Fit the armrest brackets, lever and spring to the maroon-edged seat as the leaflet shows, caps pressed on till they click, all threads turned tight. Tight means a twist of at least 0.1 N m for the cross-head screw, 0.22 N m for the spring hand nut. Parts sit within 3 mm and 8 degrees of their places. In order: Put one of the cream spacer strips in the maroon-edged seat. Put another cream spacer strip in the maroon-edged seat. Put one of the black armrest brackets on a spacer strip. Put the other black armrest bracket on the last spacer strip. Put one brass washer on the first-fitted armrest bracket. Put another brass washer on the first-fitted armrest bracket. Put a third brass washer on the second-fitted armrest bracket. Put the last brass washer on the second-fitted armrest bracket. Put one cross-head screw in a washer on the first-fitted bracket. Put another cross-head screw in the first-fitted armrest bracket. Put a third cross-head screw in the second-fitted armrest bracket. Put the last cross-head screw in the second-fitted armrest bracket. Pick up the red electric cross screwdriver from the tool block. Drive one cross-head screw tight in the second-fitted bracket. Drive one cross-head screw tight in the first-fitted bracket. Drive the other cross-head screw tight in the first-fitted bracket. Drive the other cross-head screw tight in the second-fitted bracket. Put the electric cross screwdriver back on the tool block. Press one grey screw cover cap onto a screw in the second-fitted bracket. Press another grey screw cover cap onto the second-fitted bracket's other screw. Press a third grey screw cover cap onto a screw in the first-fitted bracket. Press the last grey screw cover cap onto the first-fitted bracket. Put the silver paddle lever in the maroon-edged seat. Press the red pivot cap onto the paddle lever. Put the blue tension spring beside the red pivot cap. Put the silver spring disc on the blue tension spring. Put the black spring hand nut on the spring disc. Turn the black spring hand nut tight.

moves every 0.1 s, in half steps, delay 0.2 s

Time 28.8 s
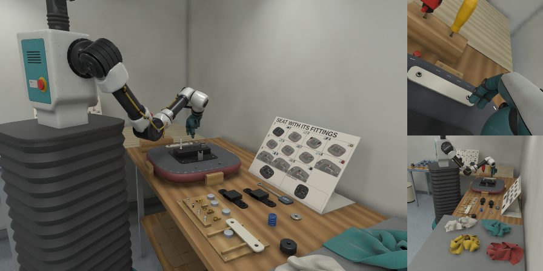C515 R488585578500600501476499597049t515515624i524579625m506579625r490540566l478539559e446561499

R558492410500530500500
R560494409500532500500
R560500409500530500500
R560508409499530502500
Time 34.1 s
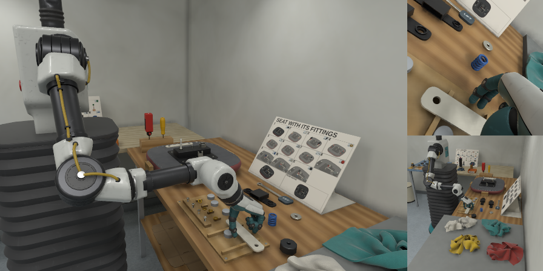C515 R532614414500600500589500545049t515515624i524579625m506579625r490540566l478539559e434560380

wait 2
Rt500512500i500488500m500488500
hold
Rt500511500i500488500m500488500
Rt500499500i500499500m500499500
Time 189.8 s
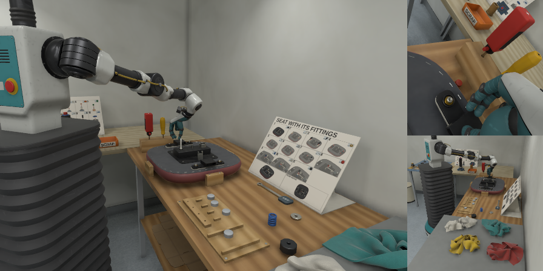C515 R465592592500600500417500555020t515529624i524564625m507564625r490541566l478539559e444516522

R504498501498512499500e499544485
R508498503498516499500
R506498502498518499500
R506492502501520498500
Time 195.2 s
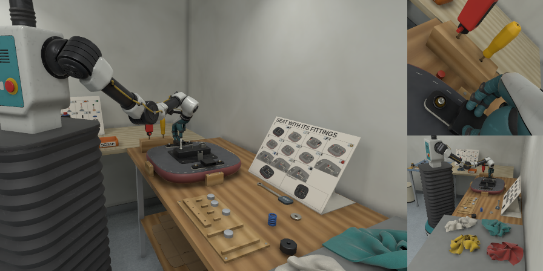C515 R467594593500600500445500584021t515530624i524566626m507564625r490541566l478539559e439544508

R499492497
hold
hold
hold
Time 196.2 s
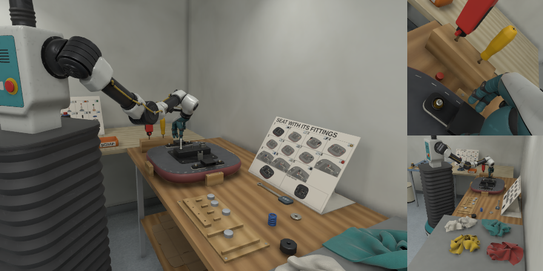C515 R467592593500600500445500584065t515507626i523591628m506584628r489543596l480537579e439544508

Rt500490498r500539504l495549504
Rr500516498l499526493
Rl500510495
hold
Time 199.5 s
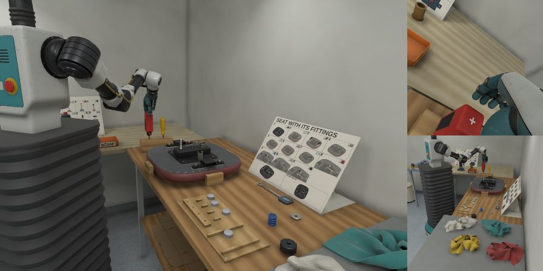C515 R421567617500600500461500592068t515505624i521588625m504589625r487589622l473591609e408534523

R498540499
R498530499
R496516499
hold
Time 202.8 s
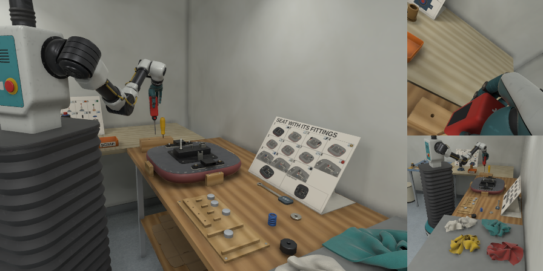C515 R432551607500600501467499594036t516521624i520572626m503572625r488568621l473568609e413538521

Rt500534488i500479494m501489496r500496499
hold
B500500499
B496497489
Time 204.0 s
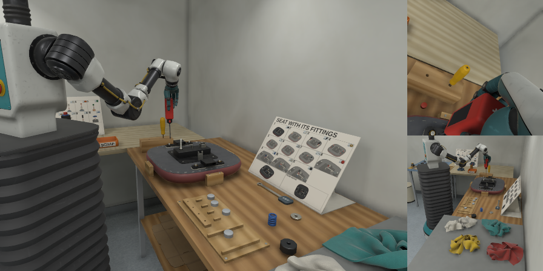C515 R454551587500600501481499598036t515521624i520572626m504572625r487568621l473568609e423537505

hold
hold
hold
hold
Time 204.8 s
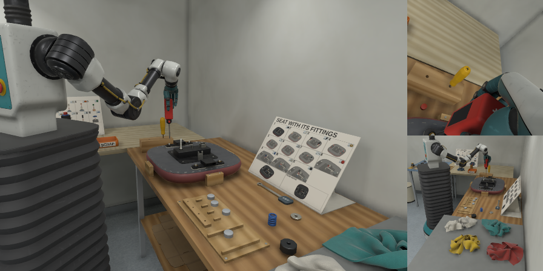C515 R454551588500600500481500598036t515521624i520572626m504572625r487568621l473568609e423538505

R498518499
R498524499497498501500
R498518499
R498508499t500534488
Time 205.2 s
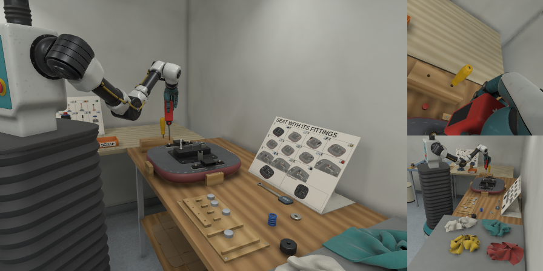C515 R454555588499600499480500598036t515521624i520572626m504572625r487568621l473568609e423539504

hold
hold
hold
hold
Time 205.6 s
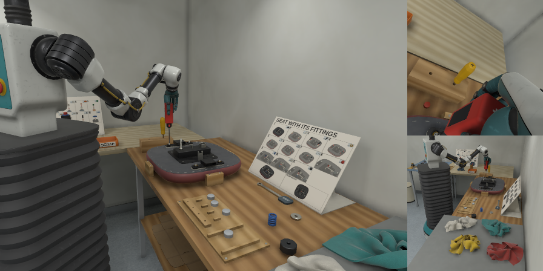C515 R454557588499600499480501598036t515521624i520572626m504572625r487568622l473568609e423539504

R496498499
R494508498
R494514498
R496512499
R496514499
R496514499497502501500
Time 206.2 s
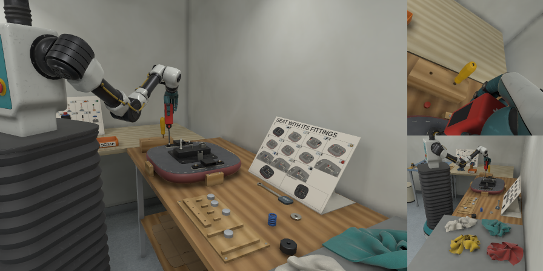C515 R454558588499600500480500598036t515521624i520572625m504572625r487568622l473568609e423540503

hold
hold
hold
hold
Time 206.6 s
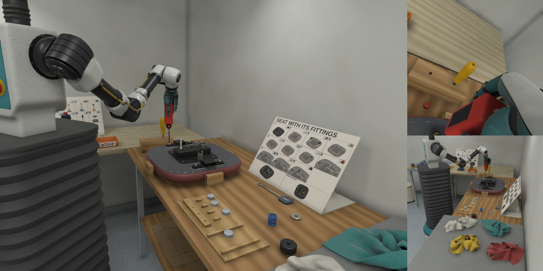C515 R454558588499600500481500598036t514521624i520571625m504572625r487569622l473568609e423539503

hold
R497512497
hold
hold
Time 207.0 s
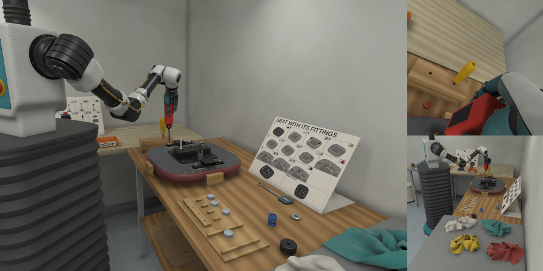C515 R454558588499600499481500598036t514521624i521571625m504572625r487569622l473568609e423539503

R497512497
hold
R497512497500502500500
Rt503534488i500480494
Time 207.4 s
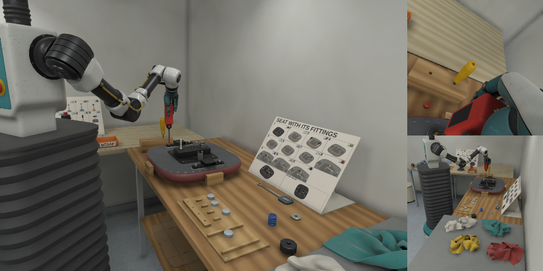C515 R454558588499600499481500598036t514521624i521571625m504572625r487569622l473568609e423540503

hold
hold
hold
R495512496
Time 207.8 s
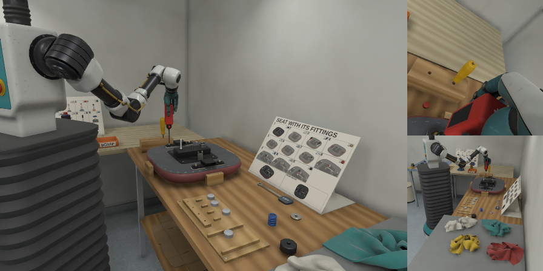C515 R454559588499600500482500598036t514521624i521571625m504572625r487569622l473568609e423540503

hold
hold
hold
hold
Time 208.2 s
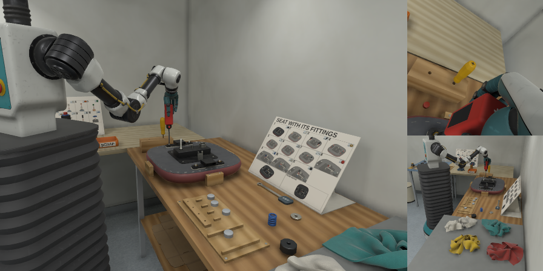C515 R454559588499600500482500598036t514521624i521571625m504572625r487569622l473568609e423540503

Rt504534489
R496508499
hold
hold
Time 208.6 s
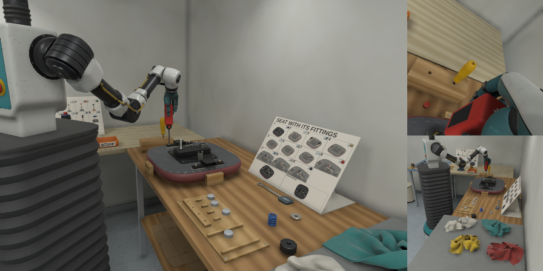C515 R454559588499600500482500598036t514521624i521571625m504572625r487568621l473568609e423540503

R497506497
hold
hold
hold
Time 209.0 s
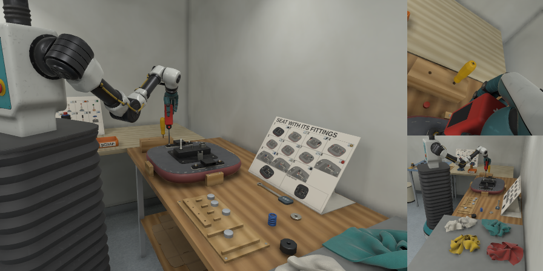C515 R454559588499600500482500598036t515521624i521571625m504572625r487568621l473568609e423540503

R497504497499502502500
hold
hold
hold
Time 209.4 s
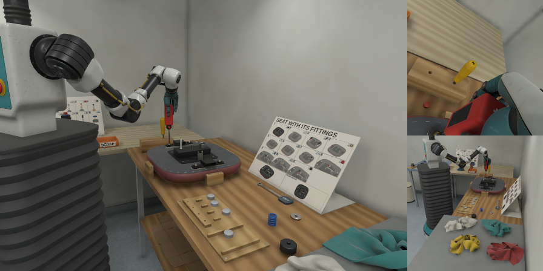C515 R454559588498600499482500598036t515521624i521571625m504572625r487568621l473568609e423540503

hold
R496506499
hold
hold
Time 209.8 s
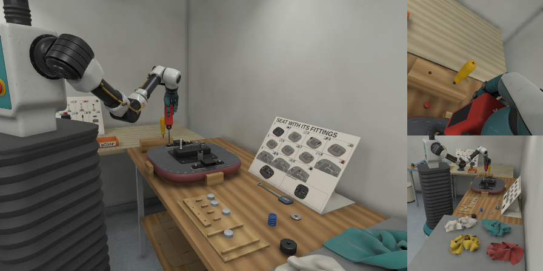C515 R454559588498600500482500598036t515521624i521571625m504572625r487568621l473568609e423540503

hold
R497504497500502500500
Rt505535488
R498494499500500500500
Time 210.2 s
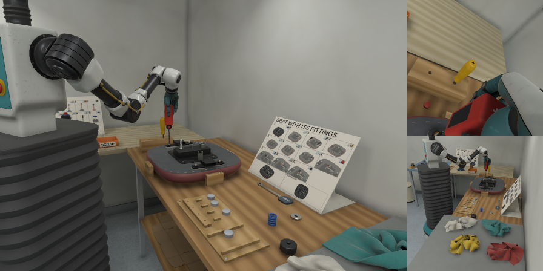C515 R454559588498600500482500598036t513521624i521571625m504572625r487569621l473568609e423540503

R497494501t510534489m500487496
hold
Rt513535489i498482495
hold
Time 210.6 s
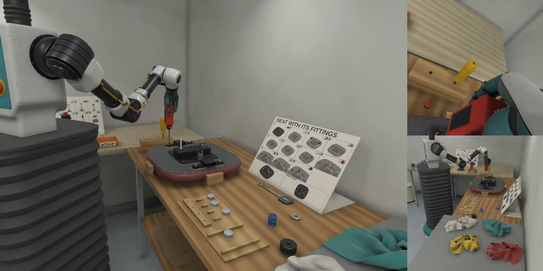C515 R454559588498600499482500598036t509521624i522570625m505574625r487568621l473568609e423540503

hold
hold
R496496499
hold
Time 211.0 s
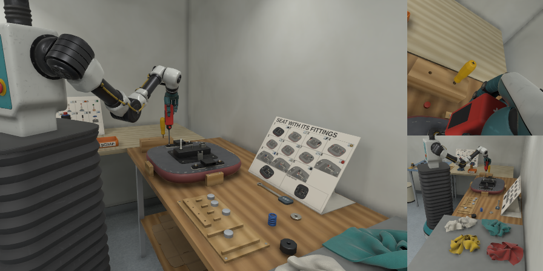C515 R454559588498600499482500598036t513521624i521571626m505573625r487567621l473568609e423540503

Rt510534488i498480494r501497500
R496494499501494498500
R496492499501486498500
R499490497500482500500
R499486497502484501500
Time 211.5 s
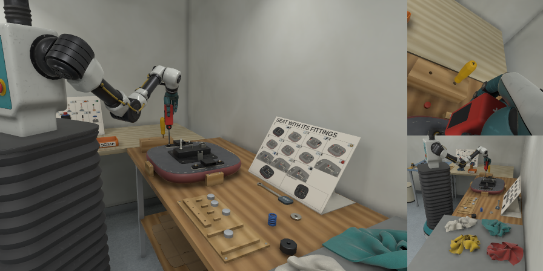C515 R454559588499600499478501598036t515521624i521571625m505573625r487566622l473568609e424539503

R498476499502490501500r501501500
R496466499
R496452499t503534488i500478493r500502501
R496458494
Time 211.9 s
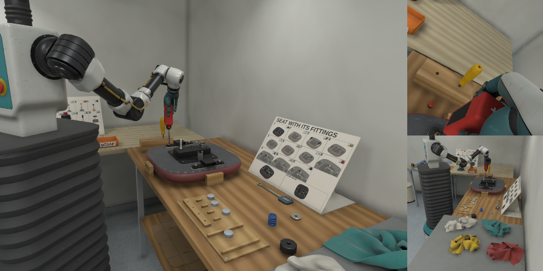C515 R454558588498600499469500595036t520522624i520572626m504572625r487564621l473568609e426537504

R508470490500498500500t499533489
R525484479500494500500
R549488458498490499500t498533489
R569484440498486499500
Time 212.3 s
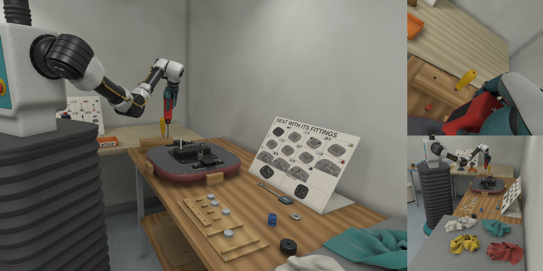C515 R455551587498600500468500595035t520522624i521573626m504572625r487566622l473568609e429536504

R581480427500482500500
R585480424500482500500t499534489r501499499
R580480418500482500500
R571482415500482500500i499479494r501497499
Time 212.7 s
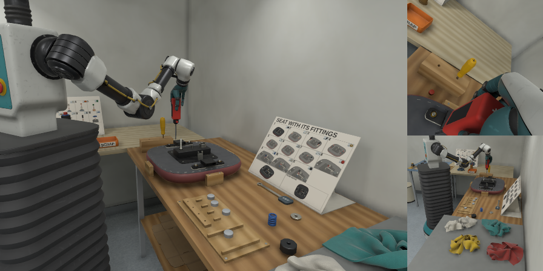C515 R470549575499600499458500591036t518521624i521572625m504572625r487567623l473568609e443537497

R552486404500484500500t500534488m500489496r501495499
R532492393500486500500
R520500386498488499500
R519506383498488499500
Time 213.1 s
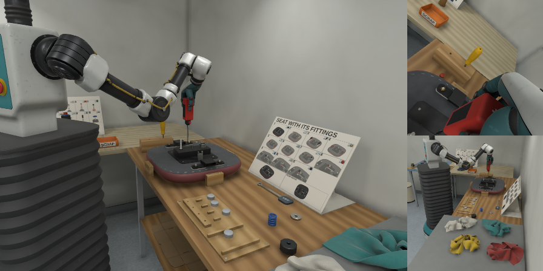C515 R483546557499600499448500585036t517521624i520572625m504572625r488567622l473568609e457540483

R520510386499488502500
R520512386499488502500
R519512388499488502500
R516510391499490502500t499534488r501497499
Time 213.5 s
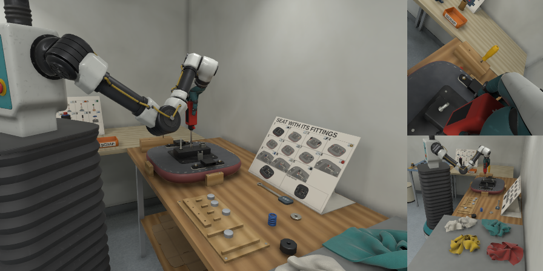C515 R488548533500600499440500580036t517521624i520572625m504572625r488567622l473568609e470544457

R512506415499492502500
R506502443498494499500
R501498473t499534488r501495498
hold
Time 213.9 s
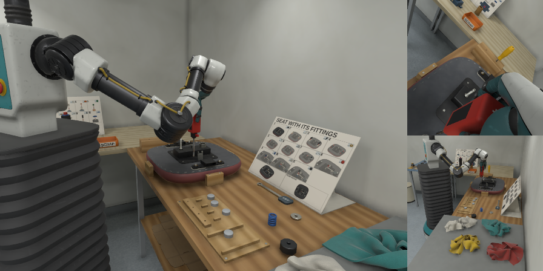C515 R491551513499600499435500576036t516521624i520572625m504572625r488567622l473568609e478535432

hold
hold
hold
R500508500
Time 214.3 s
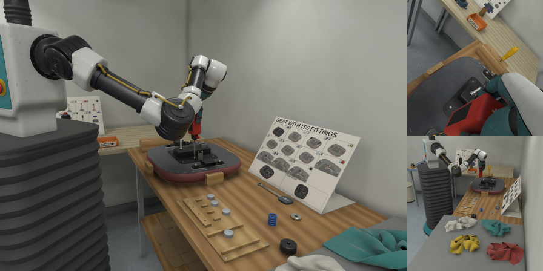C515 R491551511500600498434501575036t516521624i520572625m504572625r488567622l473568609e479534430

R501520503
R501524503
R499518502
R498508499t498534488i500480494r501496499
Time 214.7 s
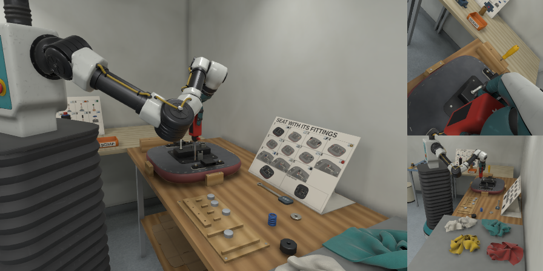C515 R492555512499600498434501575036t516521624i520572625m504572625r488567622l473568609e478536431

hold
hold
hold
hold
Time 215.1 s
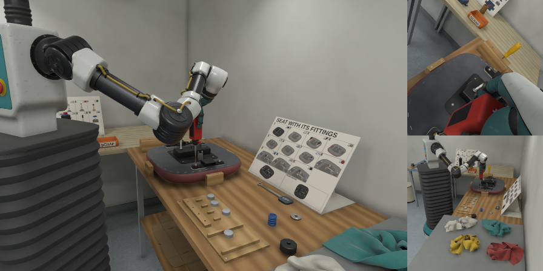C515 R492557512499600498434501575036t514521624i520571625m504572625r488568622l473568609e477537430

R497498501
R500506500
R502512501
R500514500
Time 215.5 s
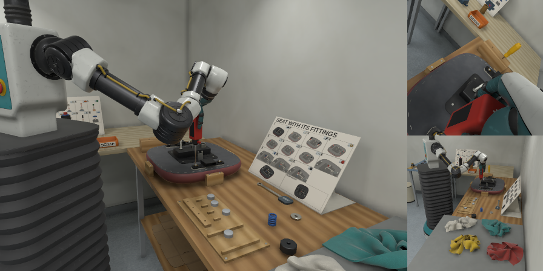C515 R492557512500600498434501575036t514521624i520571625m504572625r488568622l473568609e477537431

Rt502535488i500481495
R498510499
R501508498
hold
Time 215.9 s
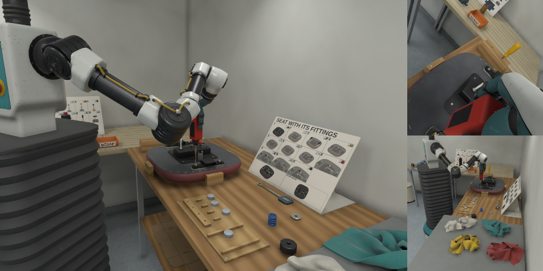C515 R492558512500600499434501575036t513520624i521570625m504572625r488568622l473568609e477537431

R498508499497502501500t504535488i499482495m500489497
R497508501
hold
hold
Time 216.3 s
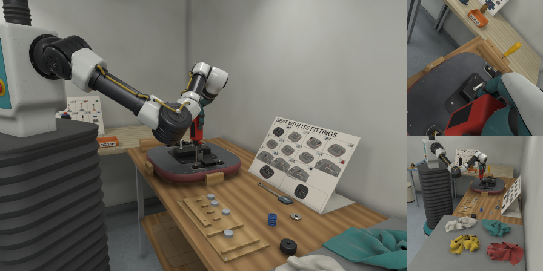C515 R493558512500600499435501576036t513520624i521571625m504572625r488568622l473568609e477537431

R498508499
hold
hold
hold
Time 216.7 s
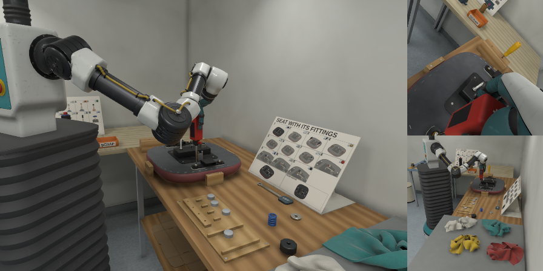C515 R493558512500600499435501576036t514520624i521571625m504572625r488568622l473568609e477538431

R497508501500502500500t504535489
hold
hold
hold
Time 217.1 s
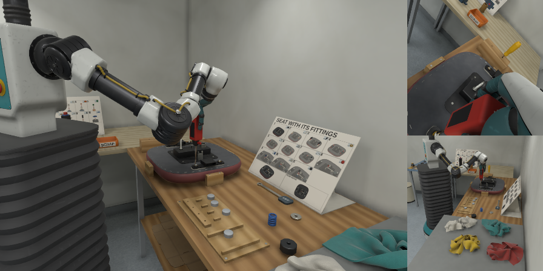C515 R492558512500600499435501576036t514520624i521571625m504572625r488568622l473568609e477537430

R498508499
hold
hold
hold
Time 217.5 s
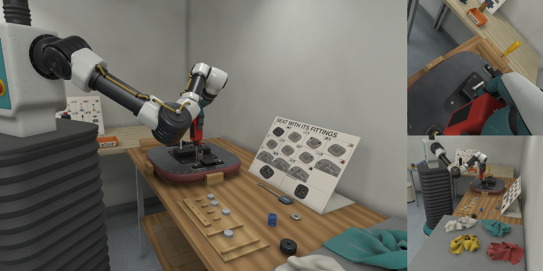C515 R493558512500600499435501576036t515520624i521571625m504572625r488568622l473568609e477538430

R498506499
hold
R498504499
hold
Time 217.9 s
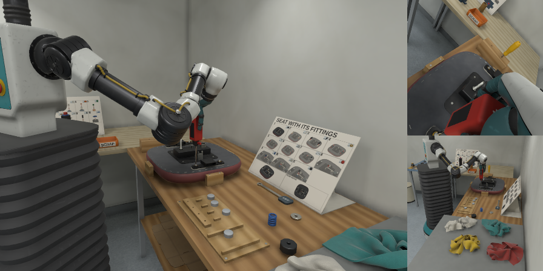C515 R492558512500600499435501576036t515520624i521571625m504572625r488568622l473568609e477537430

hold
hold
R497502501499502502500
hold
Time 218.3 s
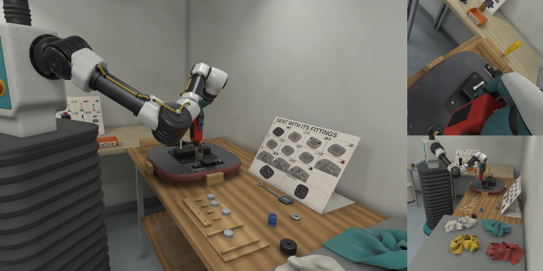C515 R493558512500600498435501576036t515520624i521571625m504572625r488568622l473568609e477538430

hold
R498504499
hold
hold
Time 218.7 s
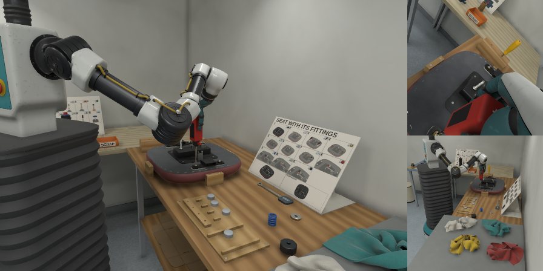C515 R493559512499600498436501577036t515520624i521571625m504572625r488568622l473568609e477538430

hold
R497502501
hold
R498502499500502500500
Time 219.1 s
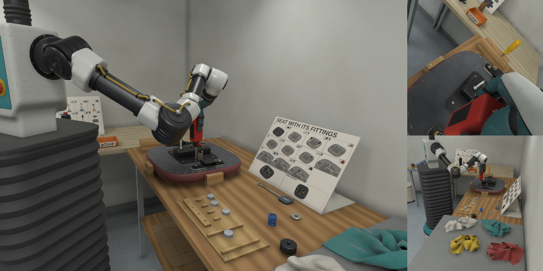C515 R493559512499600498436501577036t515520624i521571625m504572625r488568622l473568609e477538430

hold
hold
hold
Rt504535488r500495499
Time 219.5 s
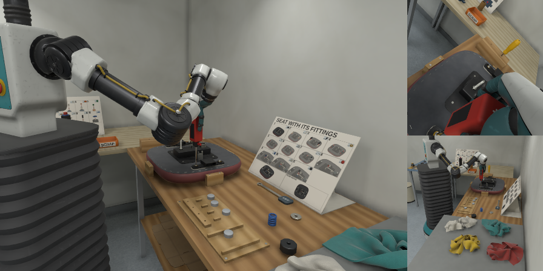C515 R493559512500600499436501577036t515520624i521571625m504572625r488568622l473568609e477538430

hold
R497502501
hold
R498496499500500500500
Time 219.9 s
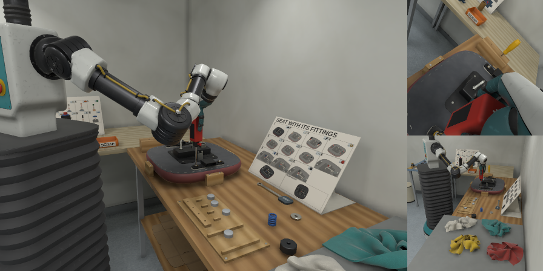C515 R493559512500600499436501577036t514520624i521571625m504572625r487568622l473568609e477538430

hold
R499496502
Rt511535488m500487496r501494498
hold
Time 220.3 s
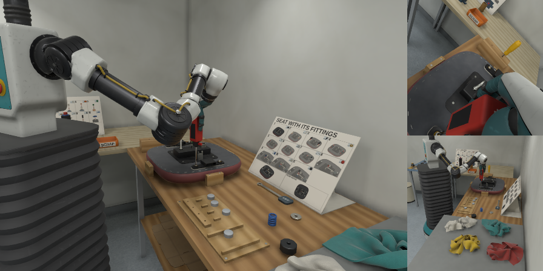C515 R493559512499600499435501576036t509521624i521570625m504574625r487568622l473568609e477538430

hold
hold
R496494499500494500500t510535488i499481495r501497499
R496492499500486500500
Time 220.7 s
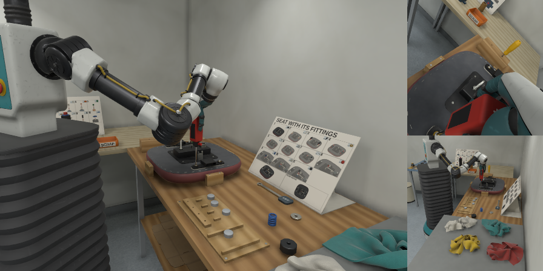C515 R493559512499600498436501577036t513521624i521571625m505573625r487566621l473568609e477538430

R497490501501482498500
R497484501501484498500
R498476499500490500500
R496466499t504534488i498479493
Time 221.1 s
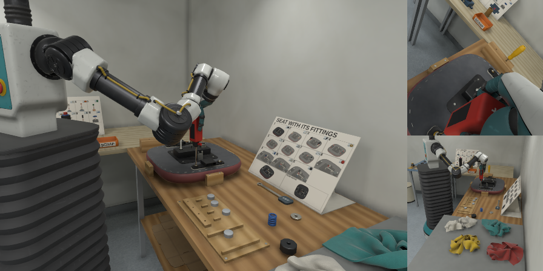C515 R493559512500600498428501570036t517521624i522572626m505573625r487565621l473568609e476539434

R497460497
R498460499501502498500t500534488i499478493r500501501
R512472509500506500500
R528486516500512500500
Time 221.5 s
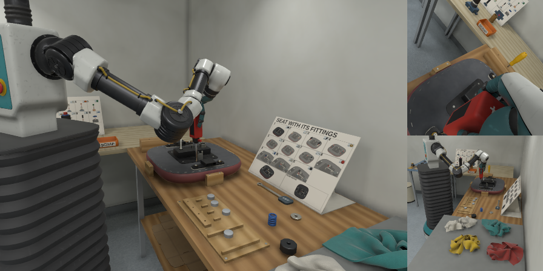C515 R493553512500600498426501568036t520522624i520573625m504572625r487563621l473568609e478536436

R555494530500524500500t499534488r500502500
R578494543500532500500
R591494550498538499500
R587496548499536497500t500533488r501499500
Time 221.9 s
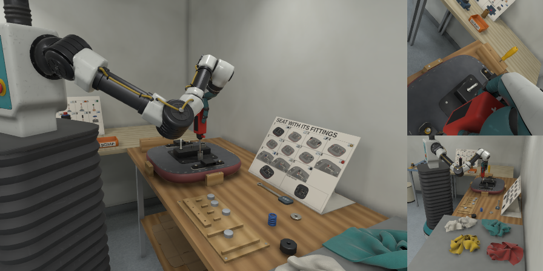C515 R501551516499600499435501576036t518522624i520573625m504572625r487565621l473568609e478536445

R569496538499530497500
R545496523501520498500
R520494509
R504492501501504496500
